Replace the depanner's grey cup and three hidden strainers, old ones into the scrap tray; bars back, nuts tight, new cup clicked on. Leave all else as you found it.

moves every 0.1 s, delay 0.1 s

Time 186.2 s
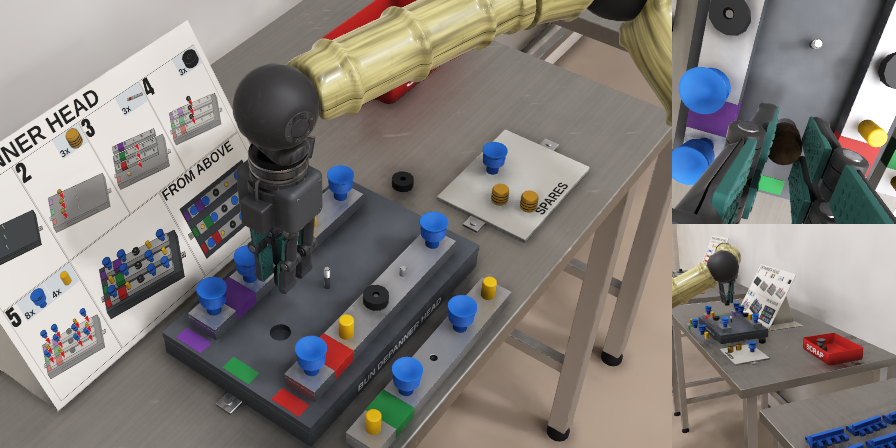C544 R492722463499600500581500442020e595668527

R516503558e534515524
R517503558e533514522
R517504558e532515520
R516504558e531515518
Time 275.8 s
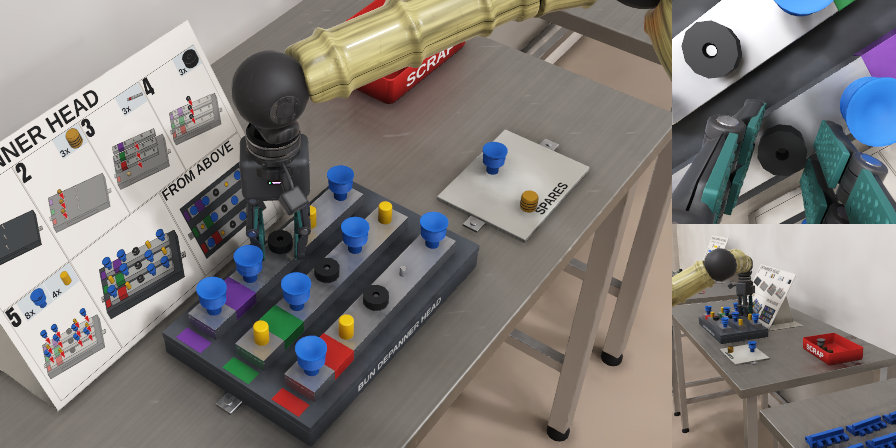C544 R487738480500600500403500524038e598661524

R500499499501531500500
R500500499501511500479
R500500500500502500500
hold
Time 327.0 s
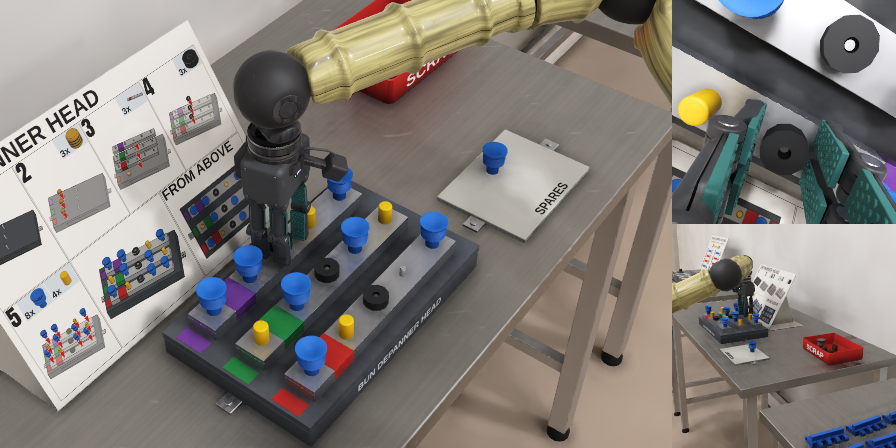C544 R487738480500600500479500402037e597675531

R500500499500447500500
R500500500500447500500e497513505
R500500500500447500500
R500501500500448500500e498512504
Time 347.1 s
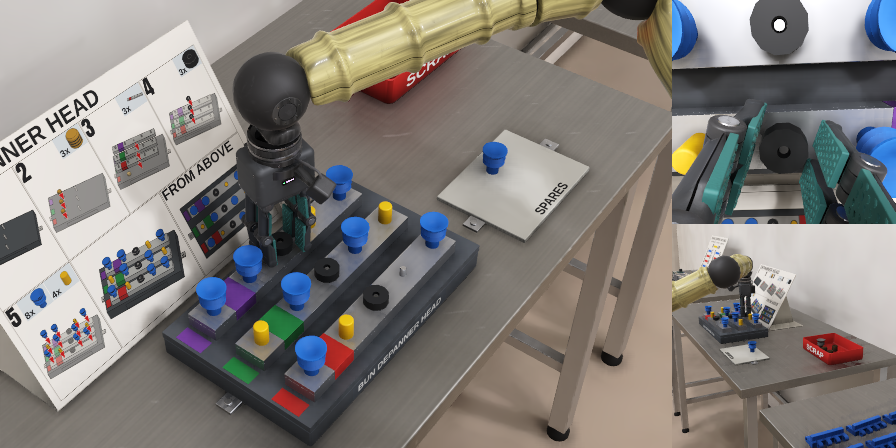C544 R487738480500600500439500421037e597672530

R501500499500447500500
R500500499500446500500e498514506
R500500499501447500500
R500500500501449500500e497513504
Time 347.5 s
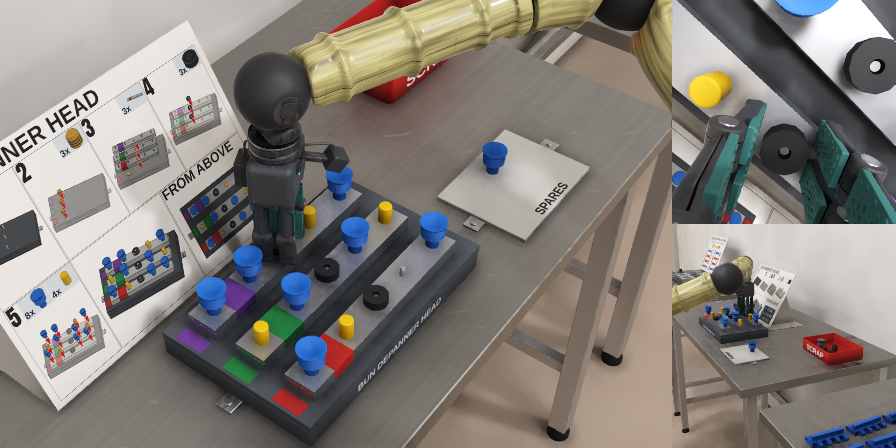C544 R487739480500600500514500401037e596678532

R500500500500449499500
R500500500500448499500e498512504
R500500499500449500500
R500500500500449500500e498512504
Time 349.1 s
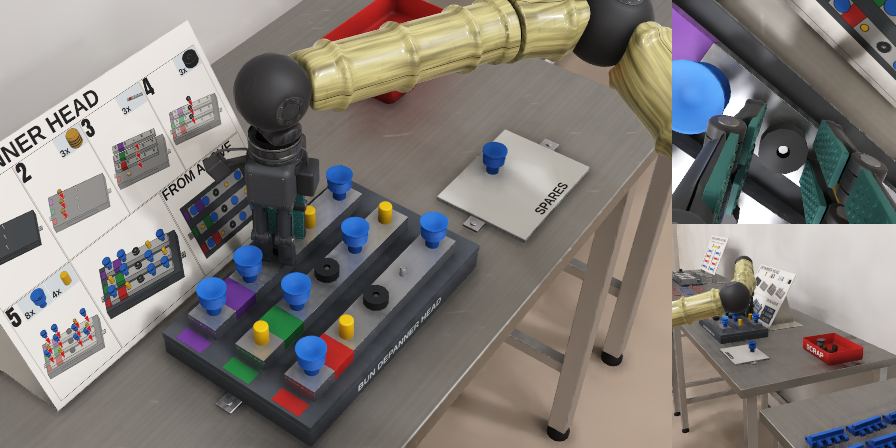C544 R487739480500600500502500600037e593694537

R500500500500462500500
R500500499500482500480
hold
hold
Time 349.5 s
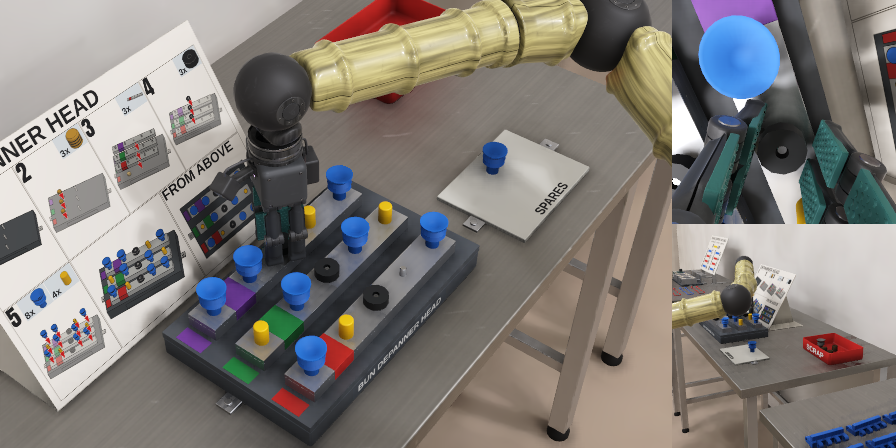C544 R487738479500600500467500594029e593696537

hold
hold
R500500501500514500500
R500500501500535500500e500496499
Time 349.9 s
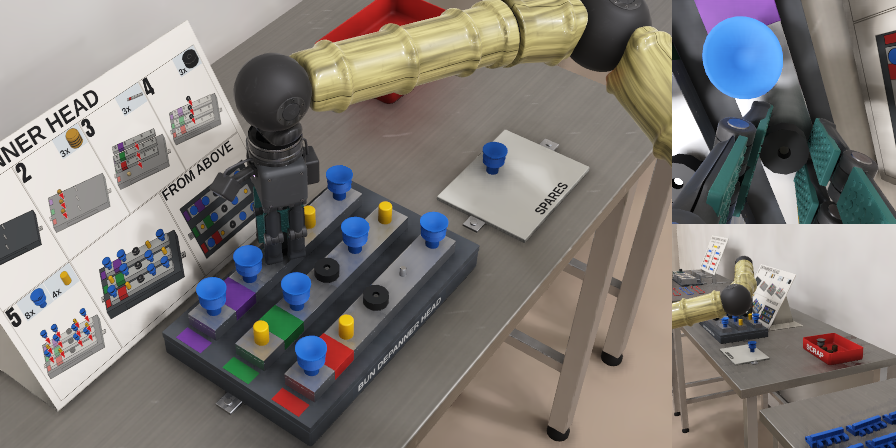C544 R487738479500600500482500598029e593695537

R500500501500548500500
R500500501500551500500e500493498
R499500501500552500500
R499500501500552500500e501492498
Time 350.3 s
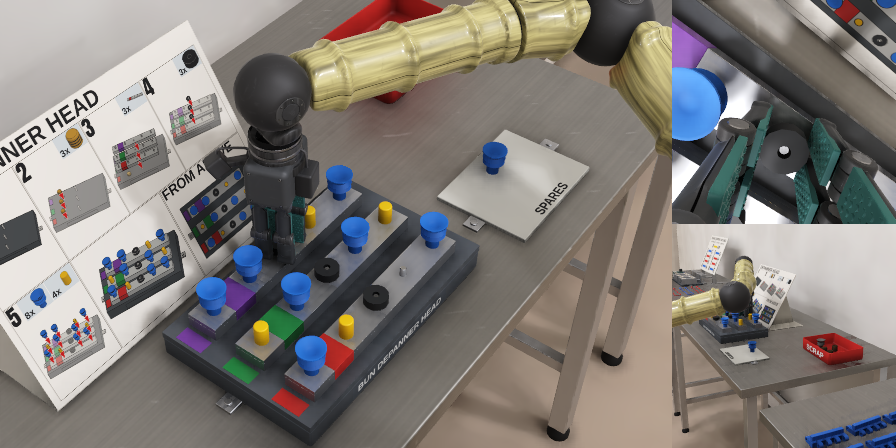C544 R487739479500600500546500589029e593692536

R500500501500552500500
R500500501500552500500e502492498
R500500501500552500500
R500500501500552500500e502492498
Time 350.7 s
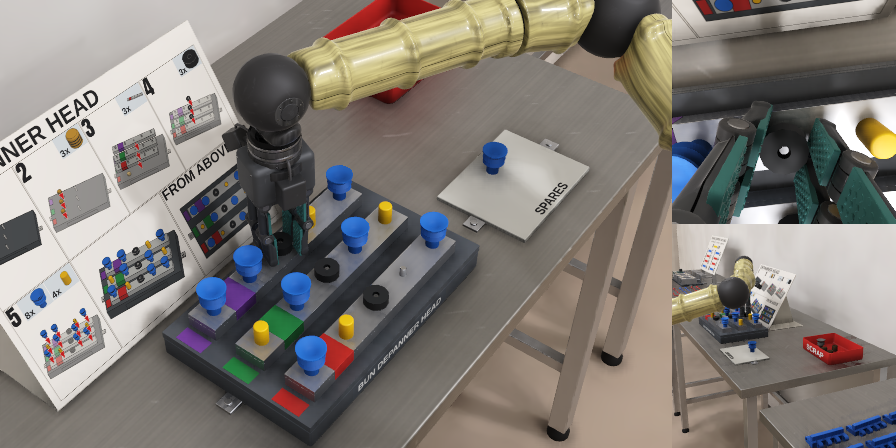C544 R487739479500600500595500532029e594688535

R500500501500552500500e502493499
R500500501501552500500
R500500501501552500500e502489497
R500500501501552500500e502492498
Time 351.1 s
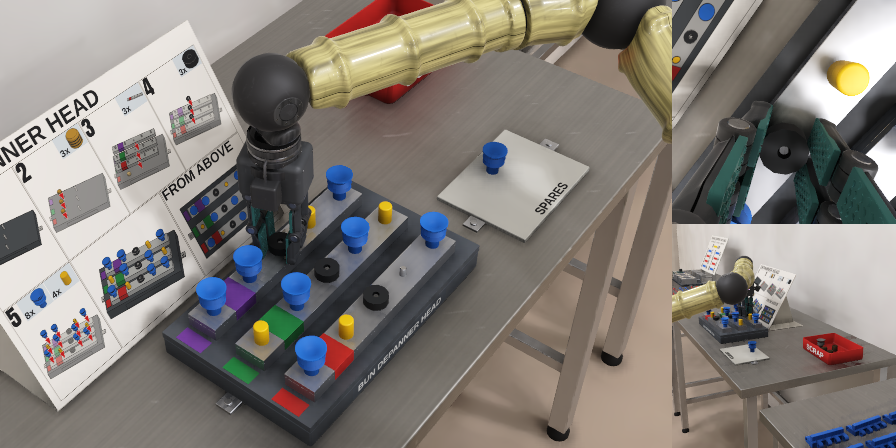C544 R487739479500600500586500449029e595685534

R500500501501552500500
R500500501501552500500e502488496
R500500501501552500500e503490497
R500500501501552500500
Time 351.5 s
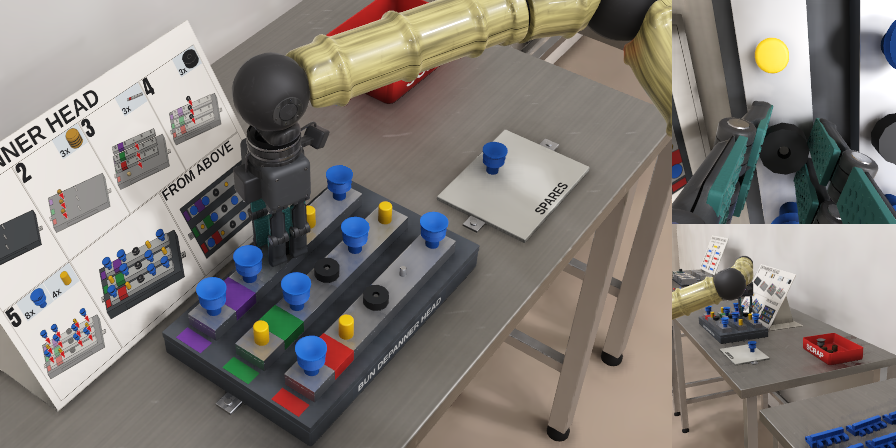C544 R487739479500600499527499404029e596680533

R500500500501553500500e502488496
R500500500501553500500
R500500500501553500500e502487495
R500500500501554500500
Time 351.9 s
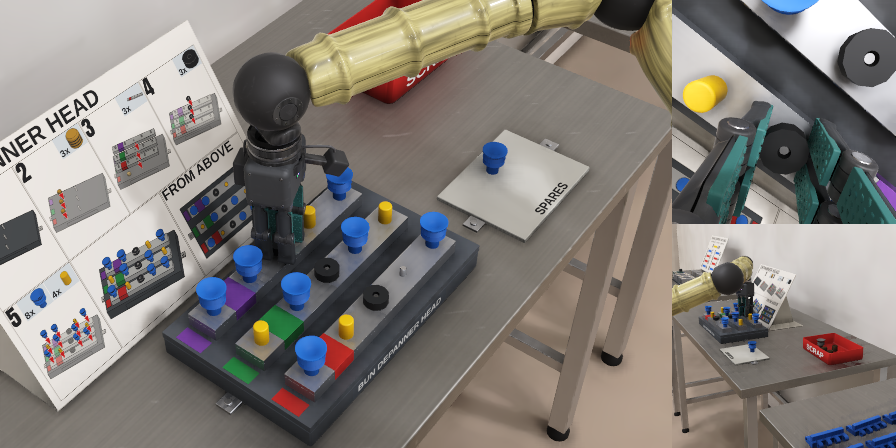C544 R487739480500600499459499409029e597675531

R500499500501554500500e502485493
R500499500501554500500e501487493
R500499500501555500500
R500499499500556500500e501484492
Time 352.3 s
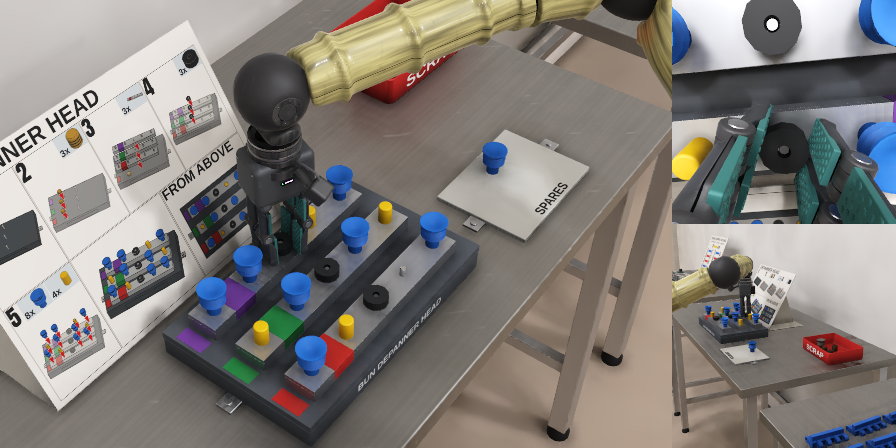C544 R487739480500600500406500465029e597669528

R500499499501555500500
R500499500500544500500e501487493
R500499500500525500500
hold
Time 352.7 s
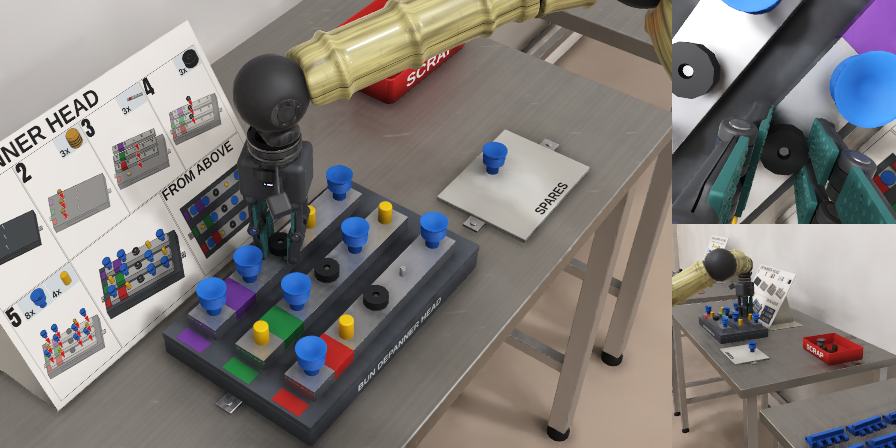C544 R487739480500600500403500523027e598664526

hold
R500499500500524500500e501493496
R500499500500541500500
R500499499501532500500
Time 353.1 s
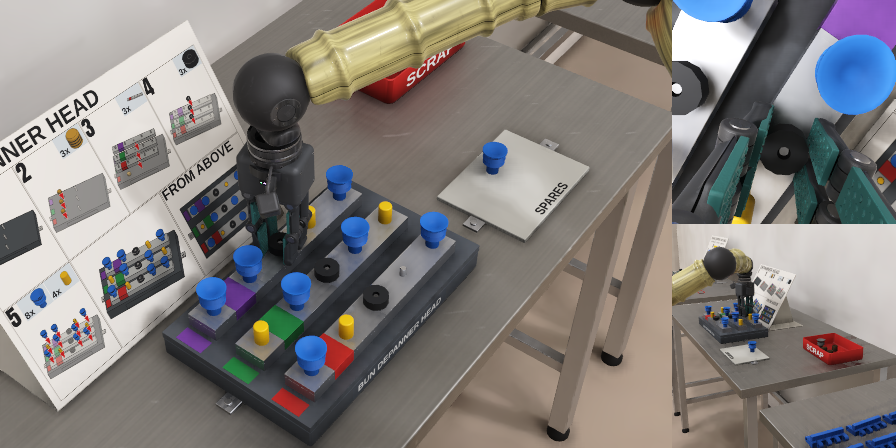C544 R487739480500600500415500553028e598662524

R500499499501515500500
hold
R500499500
R500499500500505500510
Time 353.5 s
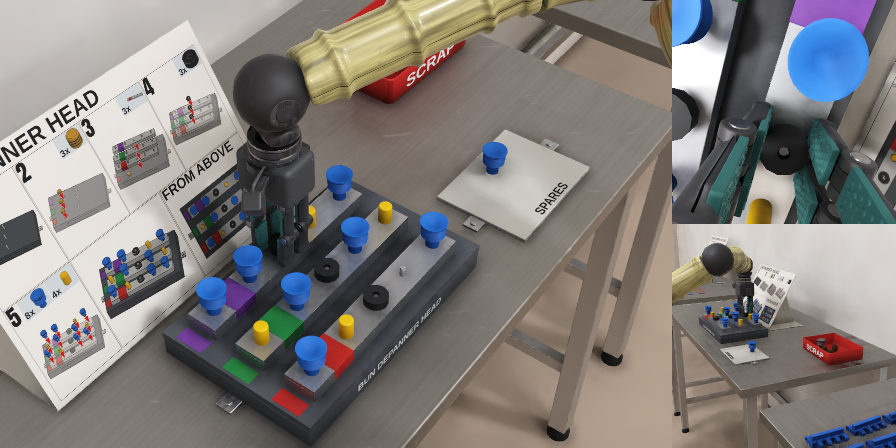C544 R487739480500600500418500557029e598660523

hold
hold
hold
R500498499e500502502
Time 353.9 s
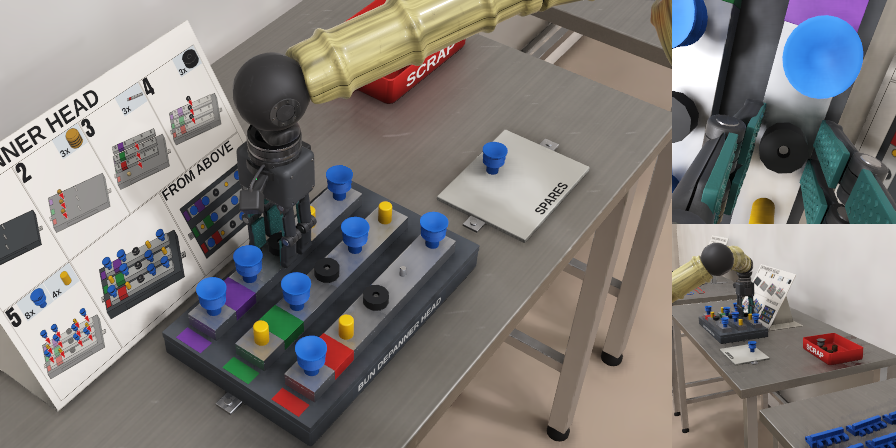C544 R487739480500600500420500560038e598660523

R500485499e502498500
R502472501500498500514e506493498
R511468507500486500500e516496505
R522474516500473500500e526504515
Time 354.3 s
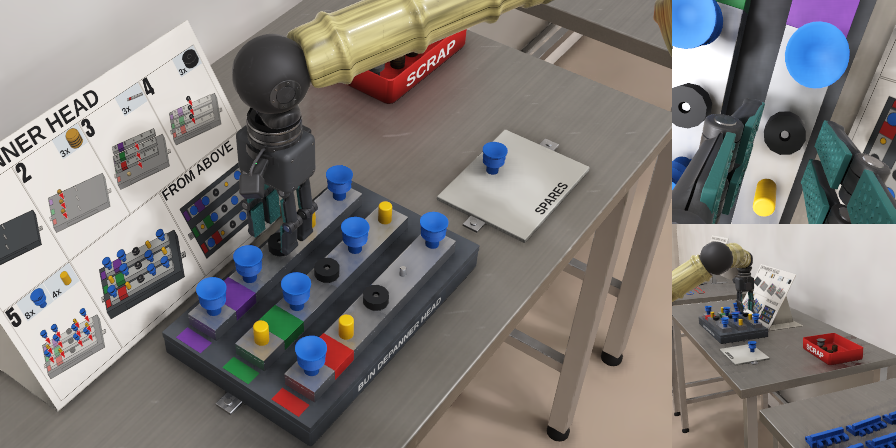C544 R489729481500600500415500553052e602658524

R533488525500461500500e535514524
R540501529500452500500e540524530
R541506529500449499500e541528530
R541507529500450499500e540529527
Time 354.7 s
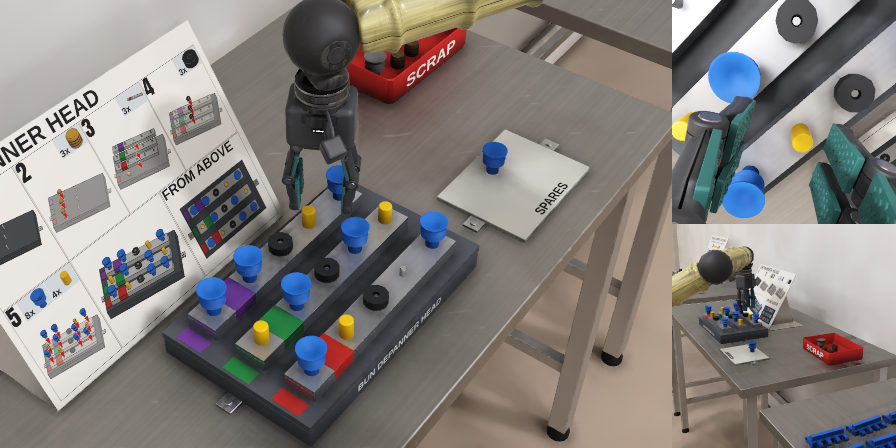C544 R505727493499600500401499489052e618667536

R540507529500451499500e541529524
R540507529500451499500e541529521
R540507529500450499500e541529518
R539507528501451499500e540529516
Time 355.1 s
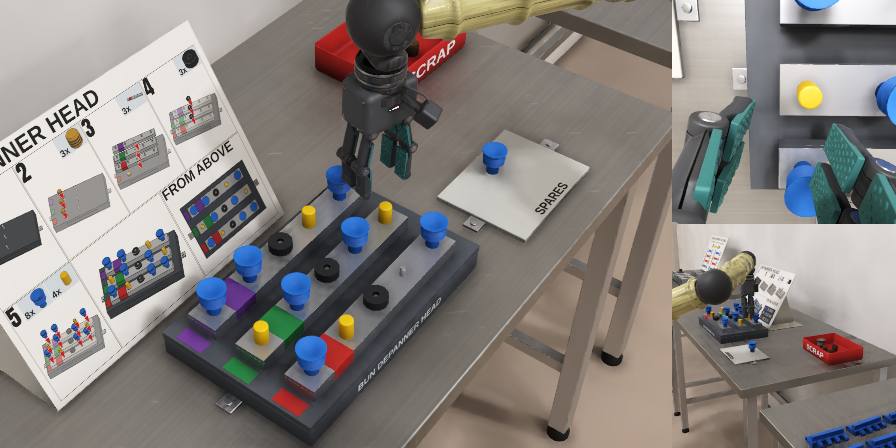C544 R524730507499600500441499419052e636680545

R539506527501453499500e539529513
R538506527500454499500e539529511
R538506527500454499500e539530509
R537506526500455499500
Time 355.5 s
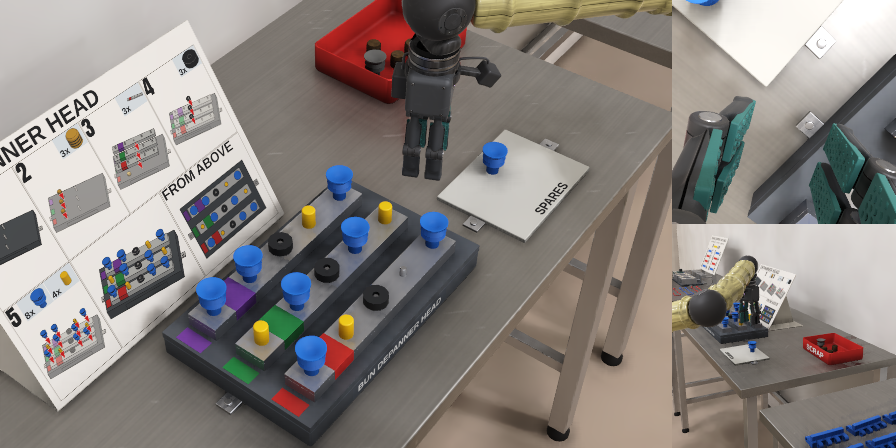C544 R541733519499600500506500400052e654693550

R537506526501454499500
R537506526501455499500
R536506525500456499500
R531505522500462499500
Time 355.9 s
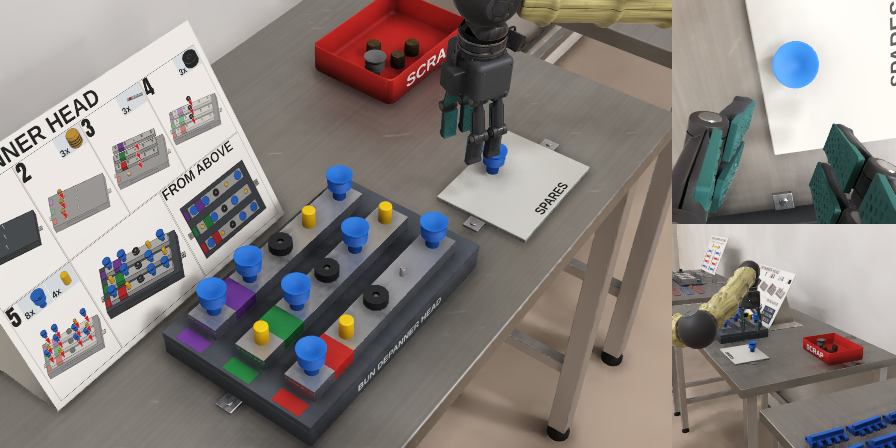C544 R554735529500600500561500420052e670705551

R523503516500472499500
R513502509500482500500
R505501503
R501500500501498499500
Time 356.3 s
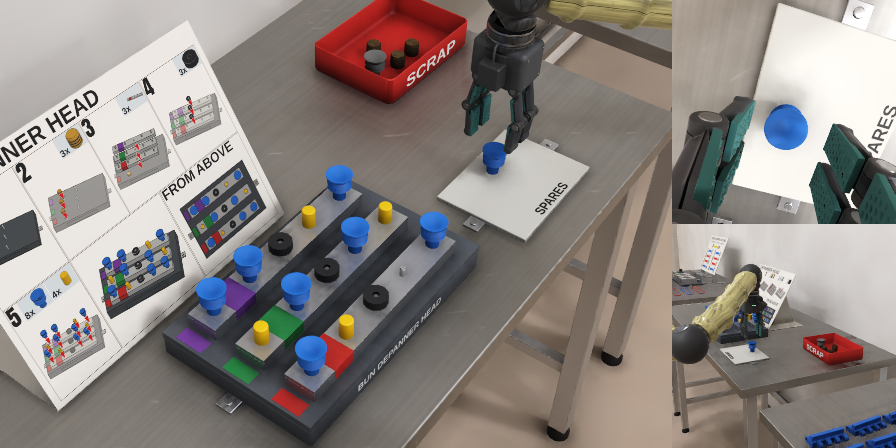C544 R561736534499600500581500442052e677710551

hold
hold
R500509499
R500519499
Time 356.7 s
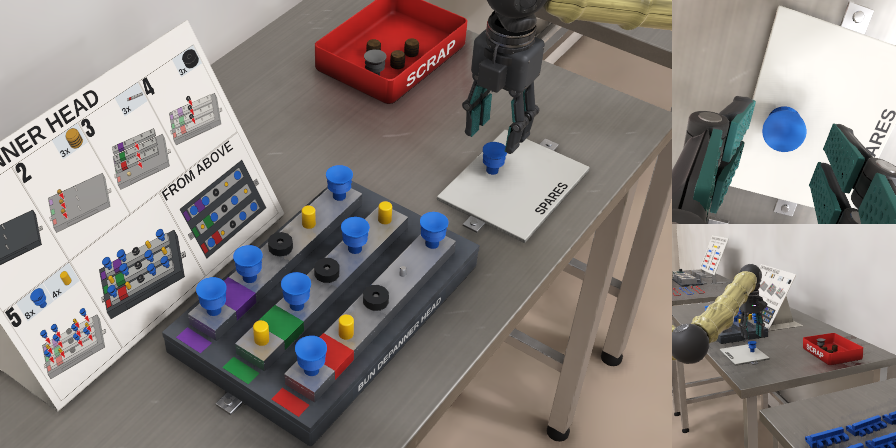C544 R561739534500600500581500442052e677710551

R500524499
R501523500
R500518500
R500512499
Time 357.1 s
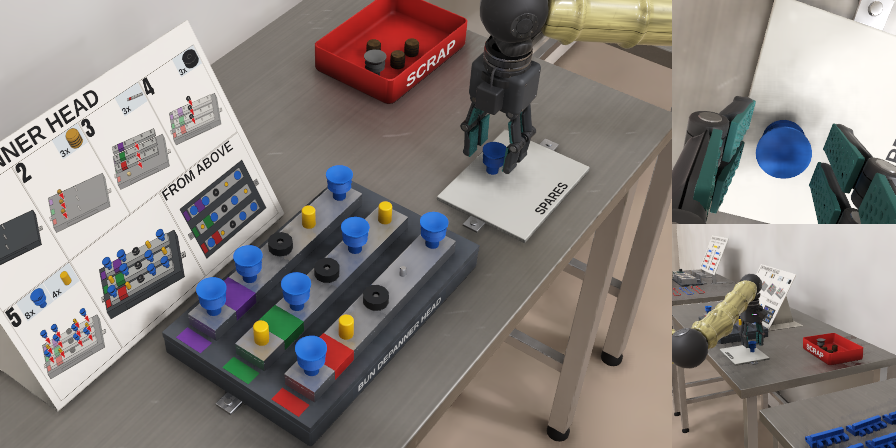C544 R561748534500600500581500442052e678713551

R500506499
hold
hold
hold
R500499499500500500469
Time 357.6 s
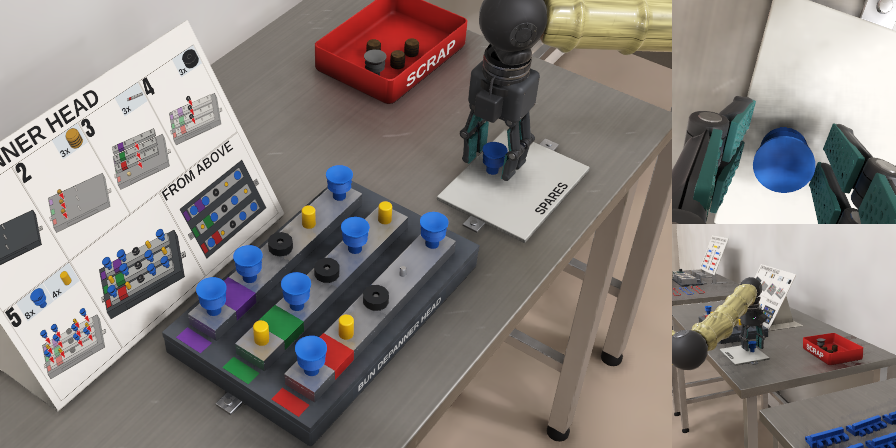C544 R561749534500600500581500442052e678714551

hold
hold
hold
hold
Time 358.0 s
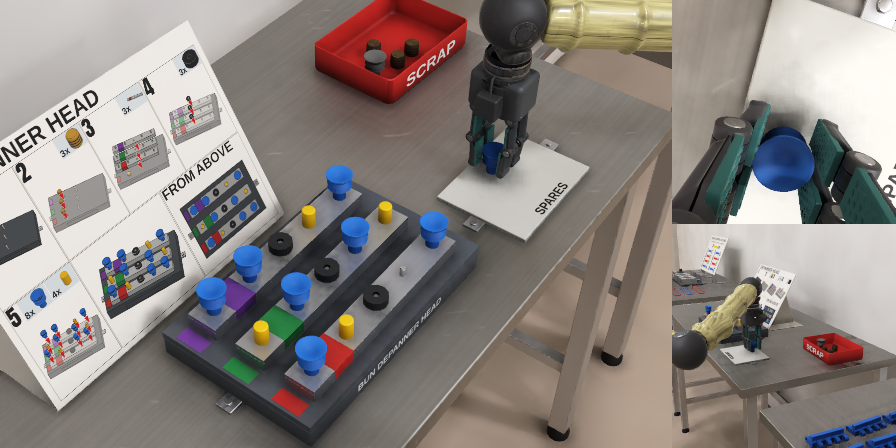C544 R561749534500600500581500442032e678714551

hold
R499493499
R499480499
R500465499
R500452499
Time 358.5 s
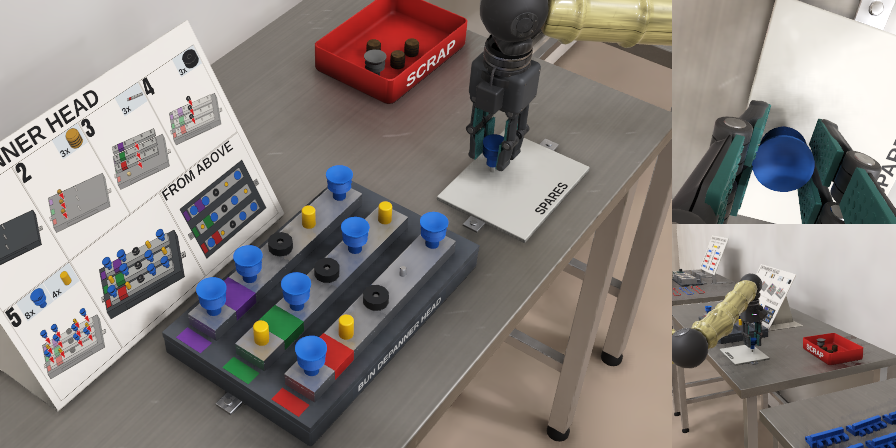C544 R561741534500600500581500442032e677711551

R496451492e486484501
R489458479e480477500
R481473466e475474500
R476485457
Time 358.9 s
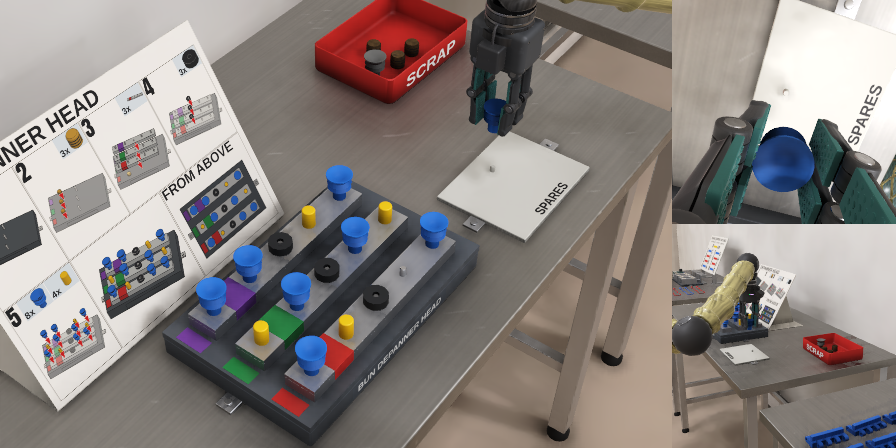C544 R556723523500600501581500442032e669702551

R473495451
R472499450
R472499450
R472498450e463474493
